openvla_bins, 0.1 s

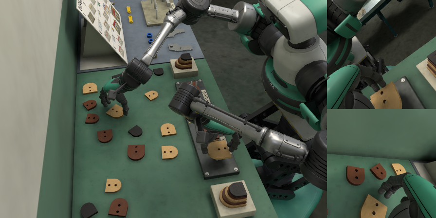R -163 -6 1046, 1 69 72, -82 -41 40, 67, tips 15 5 124, 24 87 125, 6 88 126, -10 40 66, -21 39 59. L 155 109 860, 1 70 72, -98 14 -12, 58, tips 15 -8 124, 24 -81 125, 6 -81 125, -10 -42 60, -22 -40 54. Camera 1624, -1 -70 -71

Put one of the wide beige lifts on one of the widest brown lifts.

128 131 130 128 127 127 160 128 132 128 128 124 128 128 125 128 128 128 128 128 128 128 128 129 129 128 128 128 115 128 128 128 128 128 128 128 128 128 128 128 128 128 128 128
